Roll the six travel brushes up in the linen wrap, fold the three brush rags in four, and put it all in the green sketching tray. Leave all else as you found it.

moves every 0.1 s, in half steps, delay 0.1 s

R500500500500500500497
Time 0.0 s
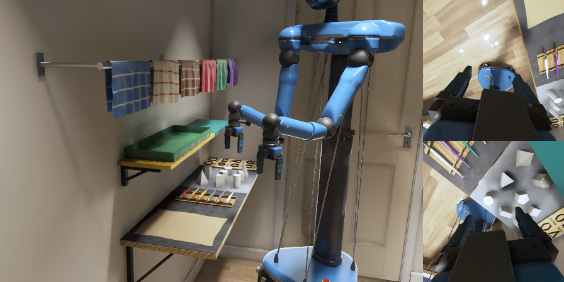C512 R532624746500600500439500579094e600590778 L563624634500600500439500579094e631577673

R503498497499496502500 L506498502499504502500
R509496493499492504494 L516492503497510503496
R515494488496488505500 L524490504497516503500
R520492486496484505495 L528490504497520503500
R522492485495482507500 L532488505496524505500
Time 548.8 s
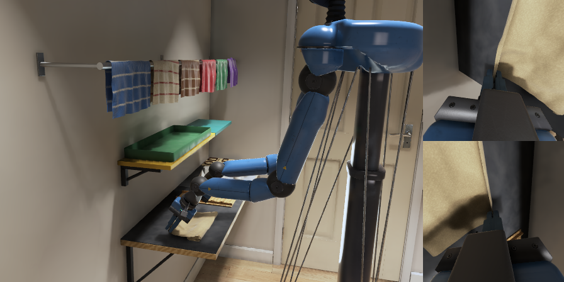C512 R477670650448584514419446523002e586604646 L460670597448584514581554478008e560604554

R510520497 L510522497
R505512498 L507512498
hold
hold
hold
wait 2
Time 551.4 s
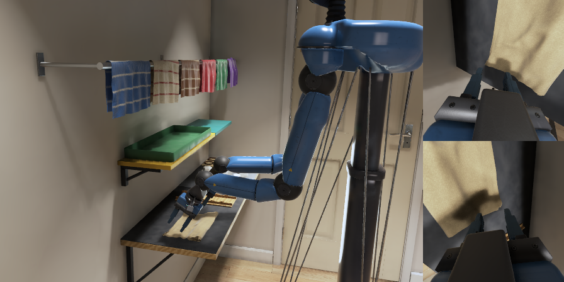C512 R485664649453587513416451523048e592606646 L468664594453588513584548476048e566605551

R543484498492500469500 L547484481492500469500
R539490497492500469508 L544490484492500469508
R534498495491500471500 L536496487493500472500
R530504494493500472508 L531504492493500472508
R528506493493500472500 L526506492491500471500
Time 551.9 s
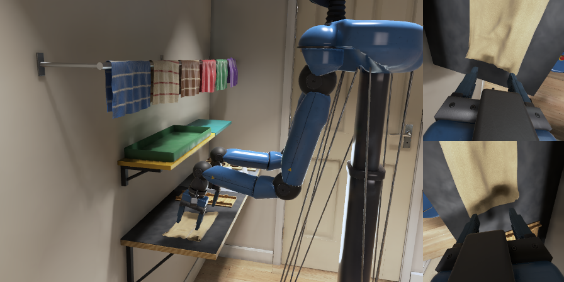C512 R496661648479598506406478526075e589605647 L480661590478597506594522474075e565605551

R526506492492500474509 L524506492492500474509
R521504495493500478500 L522506493493500478500
R517504495495500483500 L517504495495500483500
R510502497499500491500 L509500499497500490500
R504500499499500496500 L503500499
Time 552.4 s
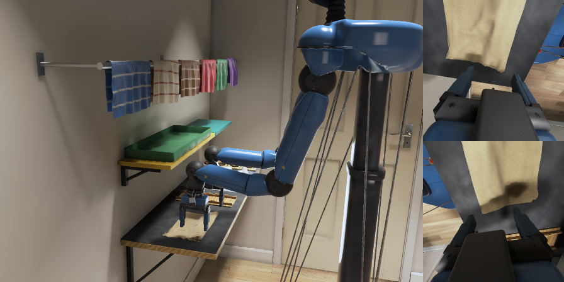C512 R502663647499600500404499527085e583603647 L485663588499600500596501473085e559603554

hold
hold
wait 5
R501510496500500500497 L501510504501500498497
R504522495 L502520507
R506528496 L500524506
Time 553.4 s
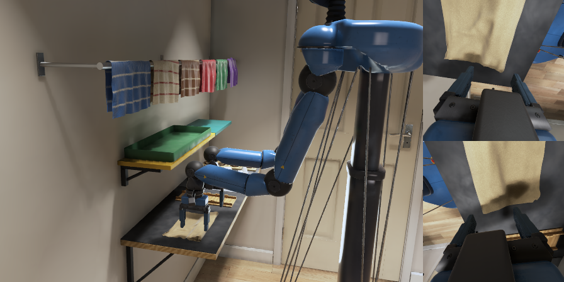C512 R502663647500600500404500527085e582603647 L485664588500600500596500473085e558603554

R505528498 L500526506502500501500
R503526499 L501524504
R501522498 L502522501
R501518498 L500518500
R500518500 L500518500
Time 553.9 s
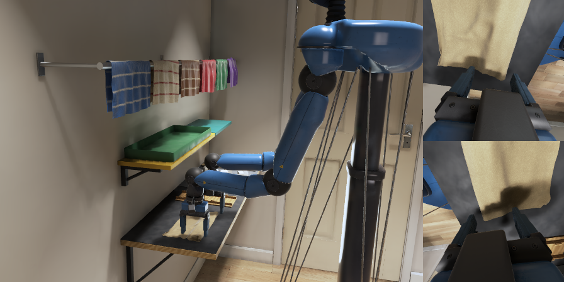C512 R503671646500600500404500527082e582603647 L486671590500600500596500473082e557603555

R500516500 L500516500
R500514500 L500514500
R500512500 L500512500
R500508500 L500508500
L500504500
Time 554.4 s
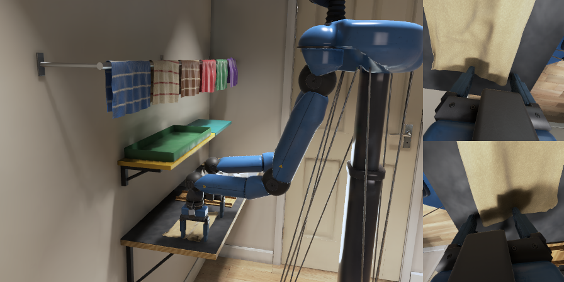C512 R503675646500600500404500527082e582603647 L486675590500600500596500473082e556603555

R500500500
hold
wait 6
R500500500
R500502500 L500500500
R500504500 L500502500
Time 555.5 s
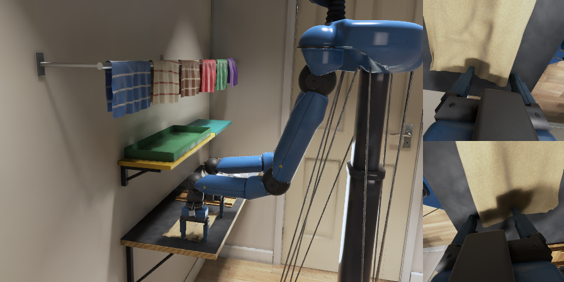C512 R503676646500600500404500527082e581603647 L486676590500600501596500473082e556603555

R500504500 L500502500
R502504501500500500490 L500502500500500500490
R500504500
L498502499
hold
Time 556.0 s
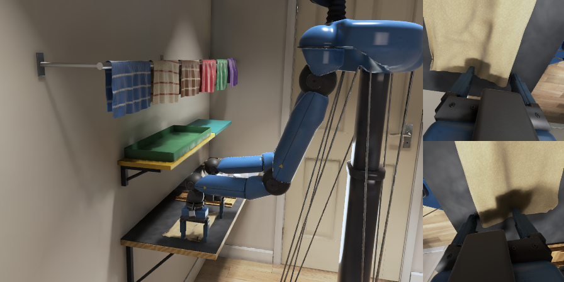C512 R502676646499600500404499527082e582603647 L486676590500600501596501473082e556603555

hold
hold
R502504501499500497490 L500502500499500497490
hold
R500504500
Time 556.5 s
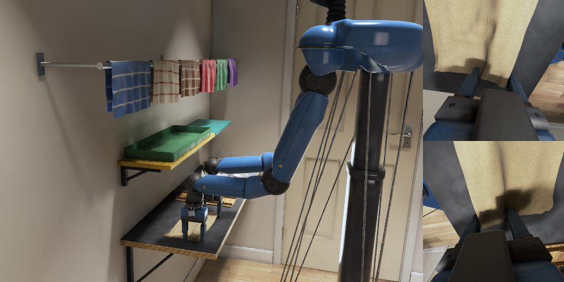C512 R502676646499600500404499527062e581603647 L485676590500600500596500473062e556602555

hold
L500504500500500500500
R502502501
hold
R500504500 L500502500
hold
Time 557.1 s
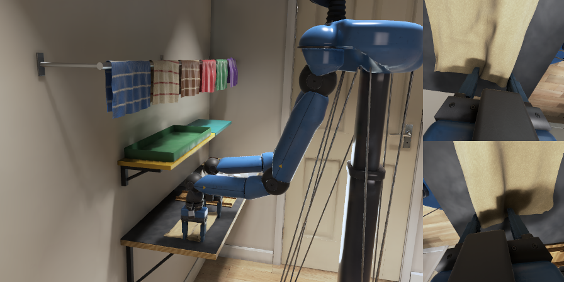C512 R502676646499600500404499527062e581603647 L485676590500600500596501473062e556602555

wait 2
L500504500
hold
L500502500
R500504500500500500490 L500502500501500498490
hold
L499504502
hold
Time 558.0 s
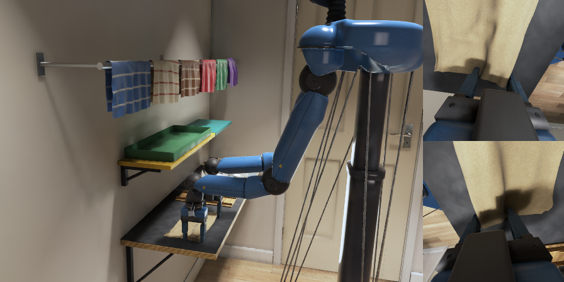C512 R502676646499600500404499527062e581603647 L485676590500600501596500473062e556602555

R499504502 L500502500
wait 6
R502506501
hold
R502504501
hold
L500500500
hold
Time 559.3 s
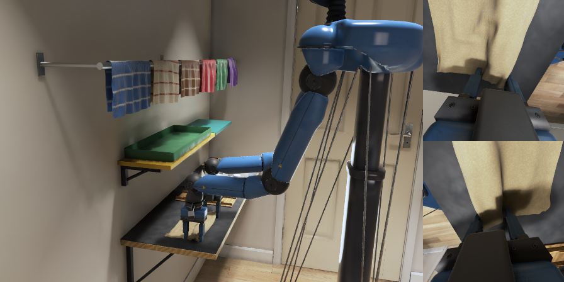C512 R502676646499600500404499527052e581603647 L485676590500600501596500473052e556602556

L500502500
R502506501
hold
R502504501
hold
hold
hold
R502506501
hold
hold
R502504501
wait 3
R502506501
hold
R502504501
hold
hold
R502506501
hold
R502504501
hold
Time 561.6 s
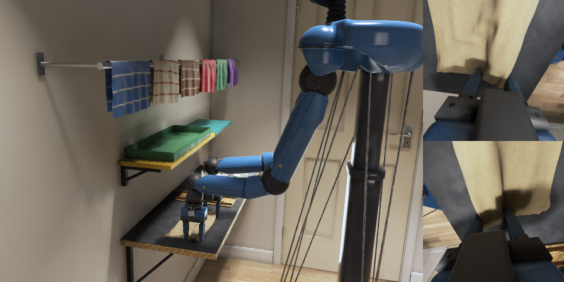C512 R502676646499600500404499527052e581603647 L485676590500600501596500473052e556602556

hold
R502506501
hold
hold
R502504501
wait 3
R500506500499500497490 L500502500498500499490
L498502499
L497502501
R500504500
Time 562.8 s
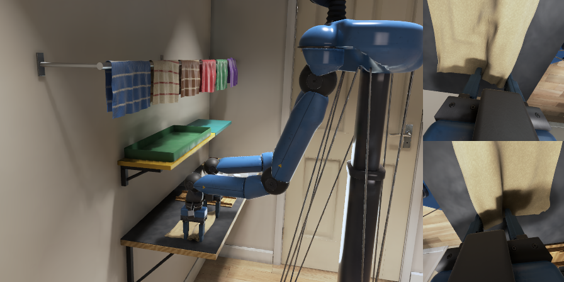C512 R502676646499600500404499527043e581603647 L485676590500600500596500473052e555602556

hold
R502506501
hold
R502504501
hold
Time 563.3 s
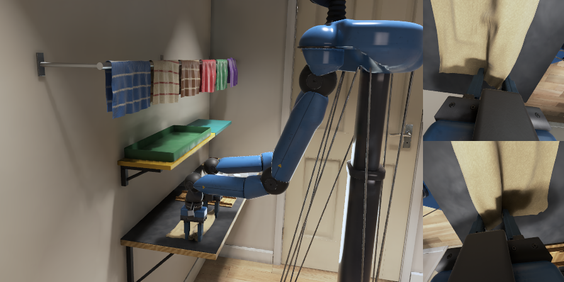C512 R502676646499600500404499527042e581603647 L485676590500600500596500473042e555602556

hold
R502506501
hold
R502504501501500498490 L498502499500500500490
R500504500
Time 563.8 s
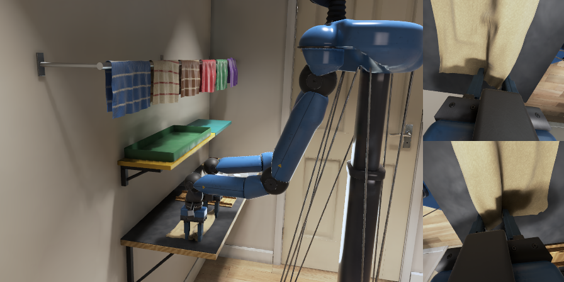C512 R502676646499600500404499527042e581603647 L485676590500600500596500473042e555602556

R500506500
hold
hold
hold
R502504501
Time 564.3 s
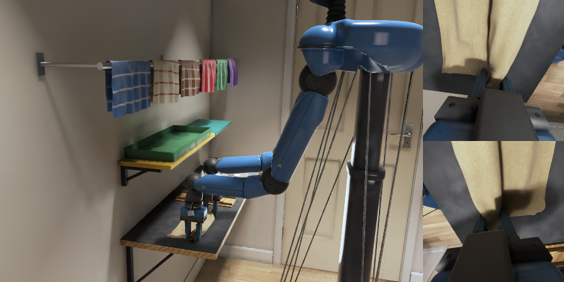C512 R501676646499600500404499527032e580602647 L484676590500600500596500473032e555602556

hold
R502506501
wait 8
R504504501
hold
R502506501
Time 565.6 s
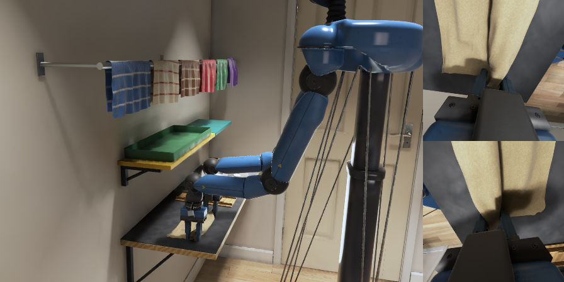C512 R501676646499600500404499527032e580602647 L484676590500600500596500473032e555602556

hold
hold
hold
hold
R502504501
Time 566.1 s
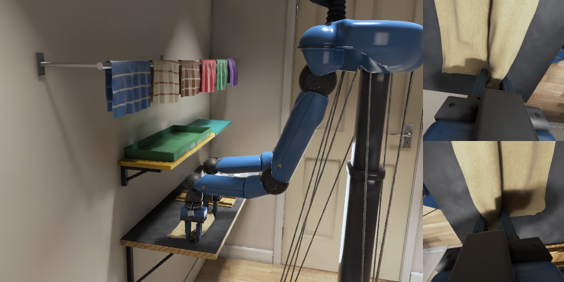C512 R501676646499600500404499527032e580602647 L484676590500600500596500473032e555602556

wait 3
R502506501
hold
hold
R502504501
hold
hold
R502506501
hold
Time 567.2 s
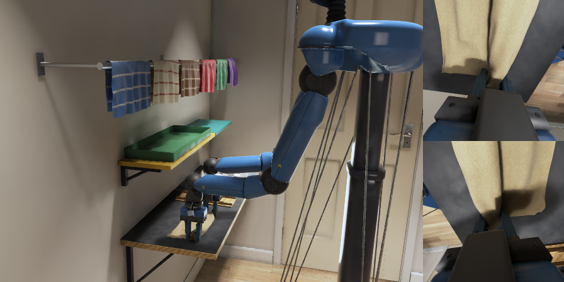C512 R501676646499600500404499527032e580602647 L484676590500600500596500473032e555602556

hold
R502504501
hold
hold
R502506501
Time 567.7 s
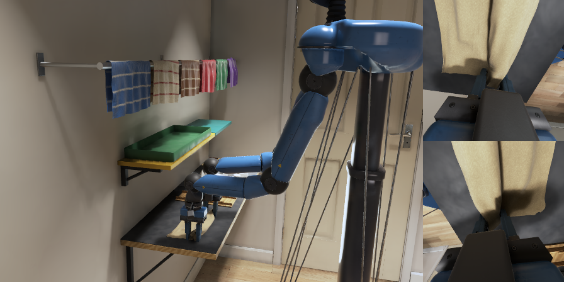C512 R501676646499600500404499527032e580602647 L484676590500600500596500473032e555602556

hold
hold
R502504501
hold
hold
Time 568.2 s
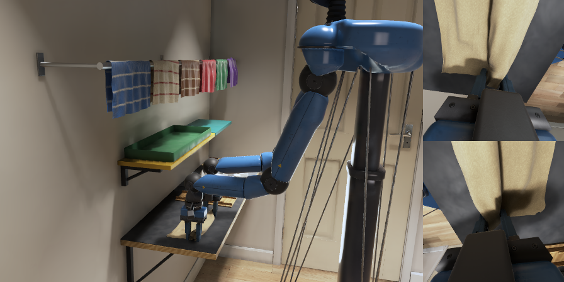C512 R501676646499600500404499527032e580602647 L484676590500600500596500473032e555602556

R502506501
hold
hold
R502504501
R502504501500500500490 L497502501501500498490
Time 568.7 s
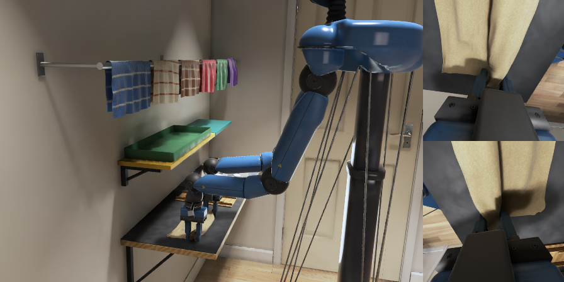C512 R501676646499600500404499527032e580602647 L485676590500600500596500473032e555602556

hold
R500506500 L497502501500500500500
hold
R502504501 L500500500500500500497
L500502500
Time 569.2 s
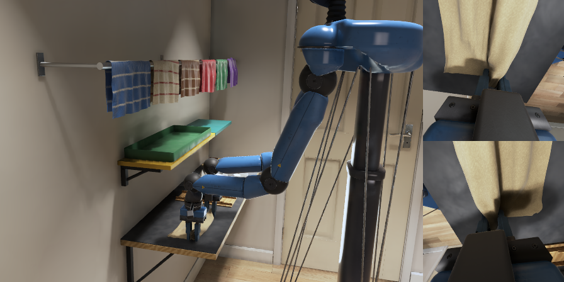C512 R501676646499600500404499527022e580602647 L484676590500600500596500473023e555602556

R502504501499502497490 L498502499500500500490
R502504501501502498490 L498502499500500500490
R502504501501500498493 L500502500500500500495
R502504501500500500493 L500504500500500500495
R502506501500500500495
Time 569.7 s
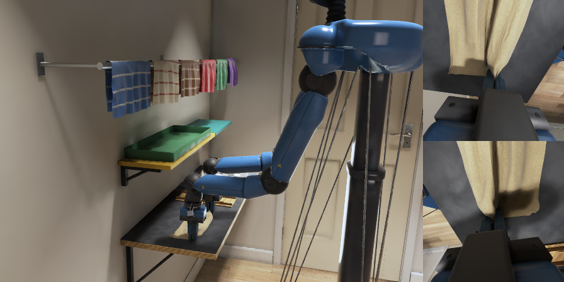C512 R501676646499600500404499527010e580602647 L484676590500600501596500473007e555602556

R502506501501500498495 L500502500
hold
hold
hold
R504504499
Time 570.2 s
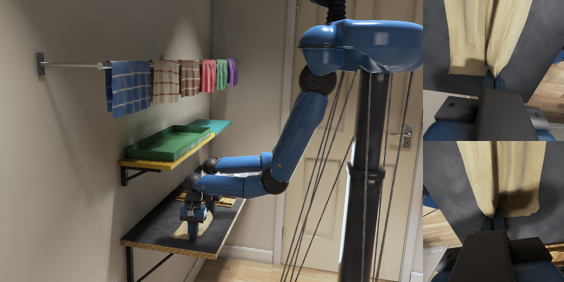C512 R501676646499600500404499527009e580602647 L484676590500600501596501473007e555602556

hold
hold
hold
R502502501 L500498500
R501498503 L500496500
R501494503500500500500 L500492500
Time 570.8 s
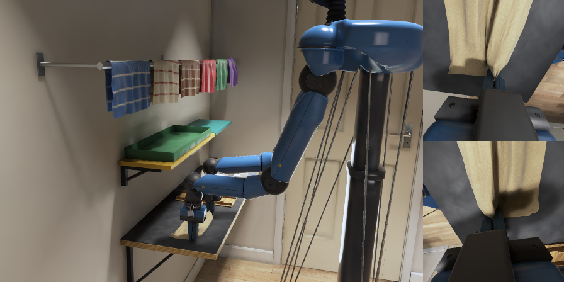C512 R501676646500600500404499527008e580602647 L484676590500600501596500473007e555602556

R500490500 L501488498
R500486500499498502500 L501486498499500502500
R500486500 L500486500
R499486502501500503500 L500486500499498504500
R499482502502500505500 L500484500500498506500
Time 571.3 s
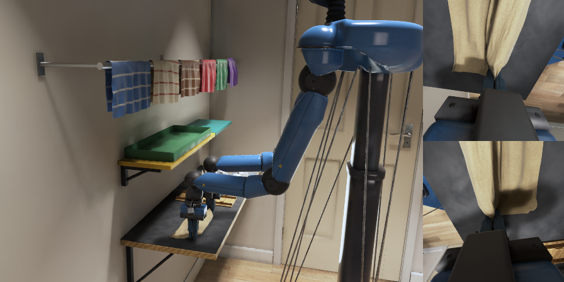C512 R501673646499600500404499526008e581603647 L484673590499600500596501473007e556602555

R500480500502500507500 L500482500502500507500
R500480500503500510500 L500478500503500510500
R500480500504500512500 L501478498504500512500
R500478500504500514500 L500478500504500514500
R500478500504500514500 L500478500502500513500
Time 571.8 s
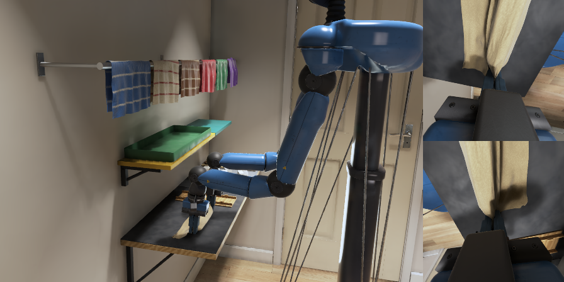C512 R501668646491600503404490526008e586604647 L484668590491600502596510474007e561604553

R497480501502500511500 L500480500502500511500
R499484502503500510500 L500486500504500508500
R499488502 L498490499504500508500
R500496500501500503500 L501494498
hold
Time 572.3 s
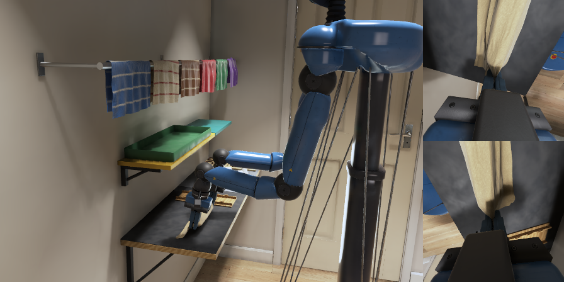C512 R501663647481598505405480526008e592605647 L484663590481598505595520474007e567605551

hold
R500498500
hold
hold
hold
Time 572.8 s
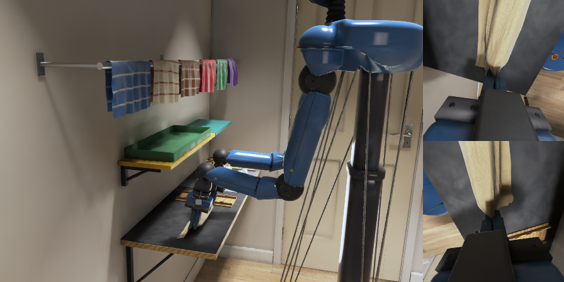C512 R501663646481598505406480526008e592605647 L484663590480598505594520474007e567606551

hold
hold
hold
hold
hold
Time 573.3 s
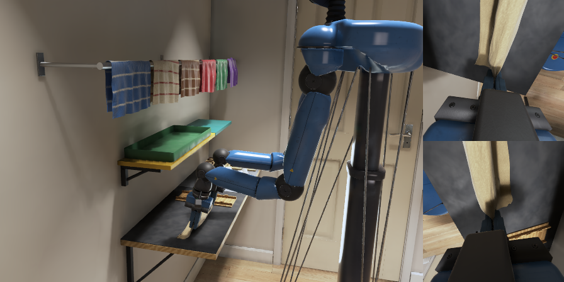C512 R501663647481598505406480526008e592605647 L484663590480598505594520474007e567606551

hold
R500490500502500507500 L500490500501500504500
R500482500502500511500 L500482500502502511500
R502474501504500514500 L502476501505502517500
R502470501507502517500 L504470501507500517500
R502468501505502521500 L504468501506500519500
